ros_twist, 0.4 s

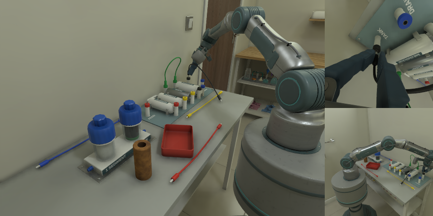R 768 -174 106, 21 37 -90, -78 62 7, 11. Base. Camera -206 664 508, 75 -48 -46, -54 -84 0

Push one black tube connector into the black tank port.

twist: {linear: {x: -0.001, y: -0.002, z: -0.017}, angular: {x: 0.00, y: 0.00, z: 0.00}}
gripper: {position: 0.000}
cmd_vel: {linear: {x: 0.000, y: 0.000}, angular: {z: 0.000}}
